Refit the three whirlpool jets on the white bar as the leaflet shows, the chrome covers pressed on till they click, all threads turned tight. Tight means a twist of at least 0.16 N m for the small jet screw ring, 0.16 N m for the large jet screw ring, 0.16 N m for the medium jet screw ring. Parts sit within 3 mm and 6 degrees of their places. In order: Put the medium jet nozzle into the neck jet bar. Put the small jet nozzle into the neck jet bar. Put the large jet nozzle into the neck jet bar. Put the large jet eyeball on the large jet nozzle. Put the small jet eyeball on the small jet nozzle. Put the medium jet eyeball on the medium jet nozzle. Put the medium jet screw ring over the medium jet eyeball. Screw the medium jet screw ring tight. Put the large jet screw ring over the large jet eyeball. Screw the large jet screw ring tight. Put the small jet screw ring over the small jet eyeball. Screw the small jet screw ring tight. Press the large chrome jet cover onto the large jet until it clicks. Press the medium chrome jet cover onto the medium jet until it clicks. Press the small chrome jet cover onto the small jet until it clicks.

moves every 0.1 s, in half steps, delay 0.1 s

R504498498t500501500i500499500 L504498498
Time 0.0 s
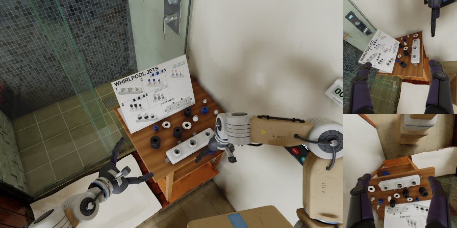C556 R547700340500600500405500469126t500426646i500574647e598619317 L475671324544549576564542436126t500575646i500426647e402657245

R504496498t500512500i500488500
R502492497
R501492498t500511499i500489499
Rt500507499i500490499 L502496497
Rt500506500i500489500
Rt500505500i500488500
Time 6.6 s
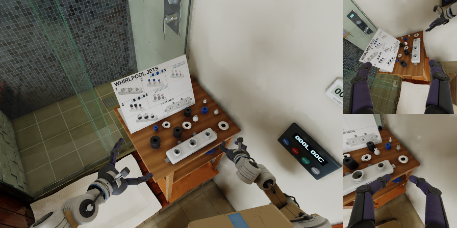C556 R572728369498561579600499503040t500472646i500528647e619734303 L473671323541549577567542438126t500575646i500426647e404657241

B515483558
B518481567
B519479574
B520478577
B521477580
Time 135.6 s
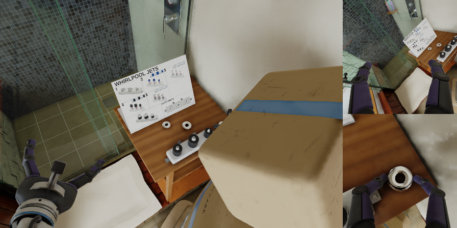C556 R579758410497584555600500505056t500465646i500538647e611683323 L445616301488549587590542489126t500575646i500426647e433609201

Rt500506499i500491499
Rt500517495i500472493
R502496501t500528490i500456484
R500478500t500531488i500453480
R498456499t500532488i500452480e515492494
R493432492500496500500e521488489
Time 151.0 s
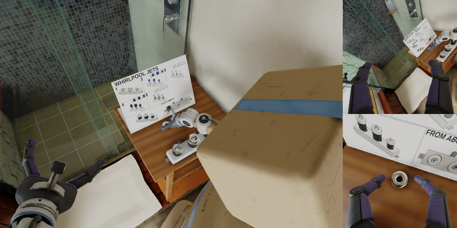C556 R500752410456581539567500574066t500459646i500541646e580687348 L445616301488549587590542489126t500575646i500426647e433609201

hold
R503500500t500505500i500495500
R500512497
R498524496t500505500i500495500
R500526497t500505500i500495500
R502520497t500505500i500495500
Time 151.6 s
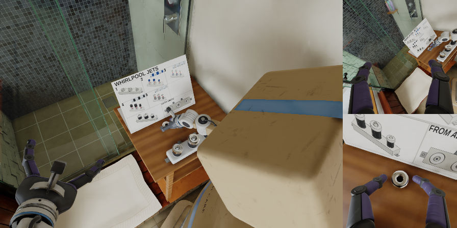C556 R500756410456581539567500574056t500464646i500536647e578687349 L445617302488549587590542489126t500575646i500426647e433609201

R501512498t500505500i500495500
Rt500504500i500495500
Rt500504500i500495500
Rt500504500
R501500498500500500500t500505500i500495500
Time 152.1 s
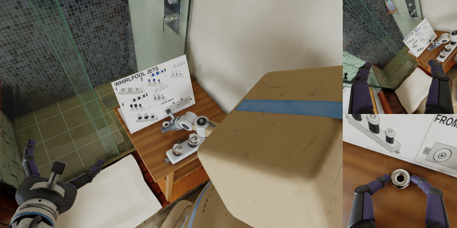C556 R500758410456581540567500574045t500470646i500532647e577687349 L445616301488549587590542489126t500575646i500426647e433609201

Rt500506499i500491498
Rt500517495i500473492
R506496499t500528489i500458482
R514480496500502500500t500530487i500456479
R526460493500504500500t500532486i500456478
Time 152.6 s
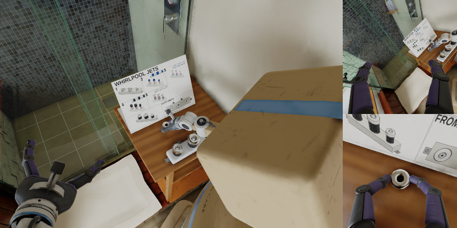C556 R500757409457581540568500574040t500473646i500529646e579687348 L445617302488549587590542489126t500575646i500426647e433609201

R555450482500506500500
R581448472500510500500t500531487e578502462
R600450464500514500500
R604454465500516500500
R607456465500516500500
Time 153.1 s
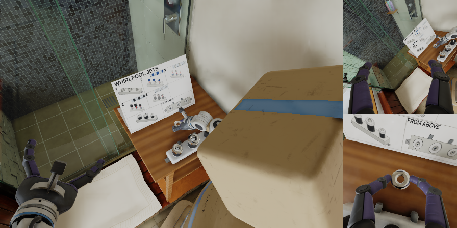C556 R518746403460581543573500568039t500473645i500529646e593688340 L445616301488549587590542489126t500575646i500426647e433609201

R603456466500518500500e579478448
R603456466500522500500e575472447
R604458465500524500500e569466442
R596470466501524498500e553466440
R583484472501524498500
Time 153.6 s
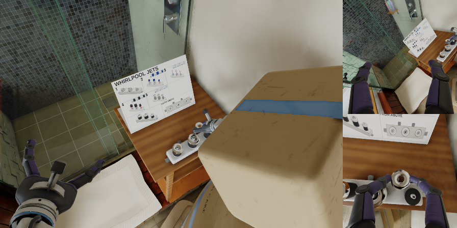C556 R544735394468581549584500554039t500473645i500529646e614681325 L445616302488549587590542489126t500575646i500426647e433609201

R554506484500516500500
R529520492500510500500
R512518497
hold
hold
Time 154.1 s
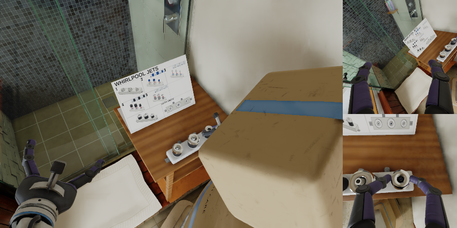C556 R553737391473581553589500545039t500473645i500529646e619677317 L445617302488549587590542489126t500575646i500426647e433609201

hold
R502508501
R502518504
R502520504
R503518500
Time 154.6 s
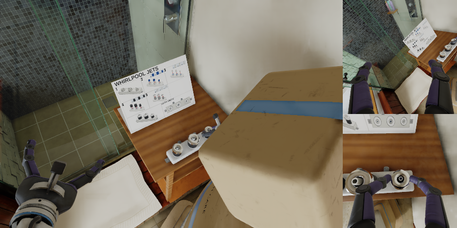C556 R553740392473581553589500545039t500473645i500529646e618678317 L445617301488549587590542489126t500575646i500426647e433609201

hold
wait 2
R503502500
R503504500
R503506500
R503510500
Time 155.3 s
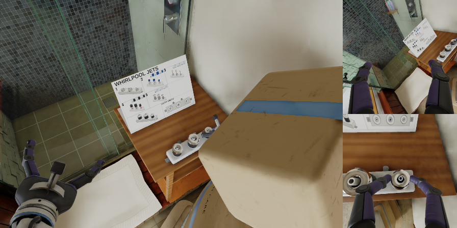C556 R553741391473581553589500545039t500473645i500529646e618678317 L445617301488549587590542489126t500575646i500426647e433609201

R503514500
R503516500
R503518500
R503518500
R504518498
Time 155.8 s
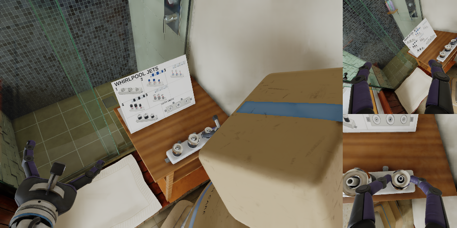C556 R553742392473580554589500545039t500474645i500529645e618678317 L445617301488549587590542489126t500575646i500426647e433609201

hold
hold
R504508498
R502500497
R502496497
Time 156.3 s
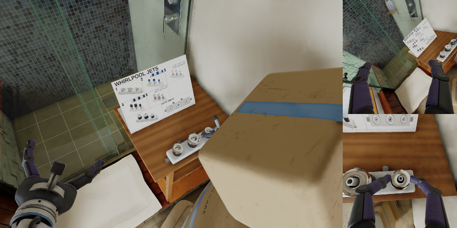C556 R553742392473580553589500545039t500473645i500529645e618678317 L445617301488549587590542489126t500575646i500426647e433609201

R502492497
hold
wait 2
R501494498t500516495i500476493
Rt500501500i500499500
Rt500498500i500502500
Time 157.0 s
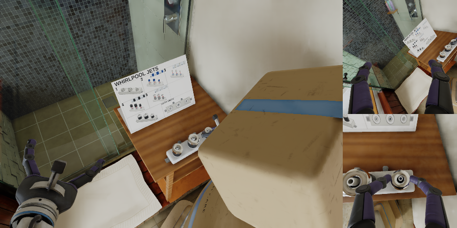C556 R553741392474581553589500545039t500473645i500529646e618678317 L445616302488549587590542489126t500575646i500426647e433609201

R501492498t500496500i500503500
R502476497502500501500t500489500i500509500
R505458494504500501500t500488500i500511500
R508438486511500506500t500492500i500507500
R512426479518500509500
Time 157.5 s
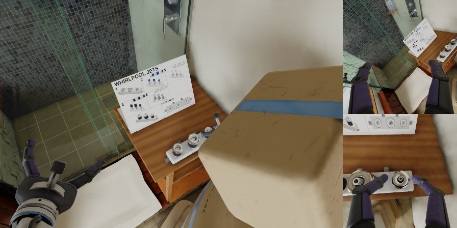C556 R554735391473579554589500545062t500461646i500539646e619676313 L445617302488549587590542489126t500575646i500426647e433609201

R517428475524500511500
R518438474526500513500
R515454478521500512500
R510468485515500507500
R505484494508500503500
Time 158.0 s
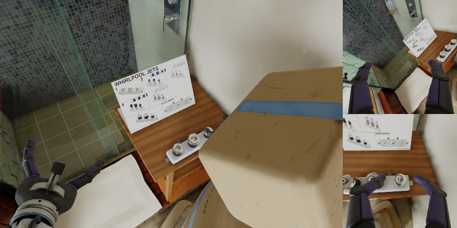C556 R556720385466567567589500545064t500460646i500541646e624667302 L445616301488549587590542489126t500575646i500426647e433609201

hold
R504498501502500501500
R504500501
hold
hold
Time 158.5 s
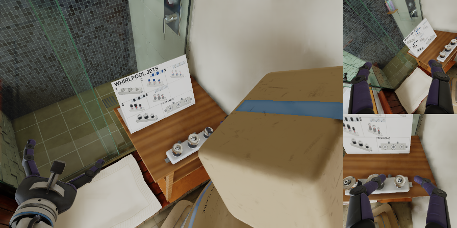C556 R557718385465564569589500545064t500460646i500541646e624665299 L445617302488549587590542489126t500575646i500426647e433609201

hold
hold
R503498500
hold
hold
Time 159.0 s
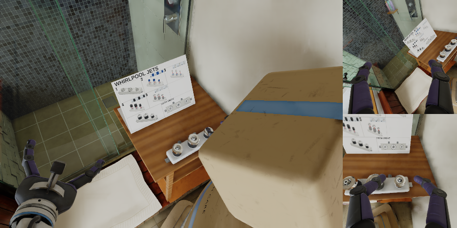C556 R557719385465564569589500545064t500460646i500541646e624665300 L445617301488549587590542489126t500575646i500426647e433609201

hold
hold
hold
hold
hold
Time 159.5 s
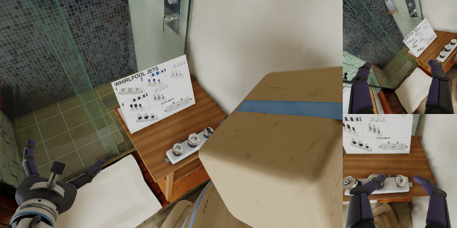C556 R557719385465564569589500545064t500460646i500541646e624665299 L445617301488549587590542489126t500575646i500426647e433609201

done
